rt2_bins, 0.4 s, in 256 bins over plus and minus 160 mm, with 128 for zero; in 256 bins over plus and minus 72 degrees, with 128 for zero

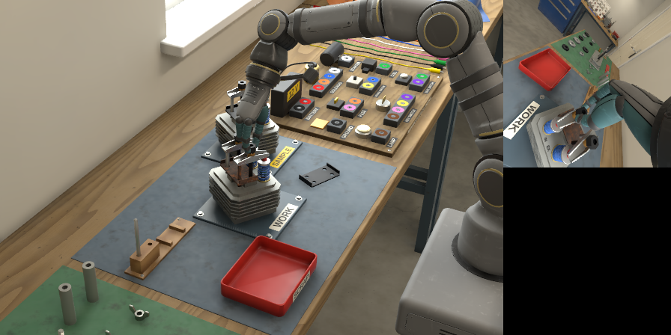R 520 25 159, 0 0 -100, 13 99 0, 5, tips 13 27 105, 13 51 106, 6 37 53. Base. Camera 9 1082 887, 36 -75 -55, -90 -44 2

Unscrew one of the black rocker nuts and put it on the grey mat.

0 128 128 128 128 128 135 255 128 128 128 128 128 128 128 128 128 128 128 128
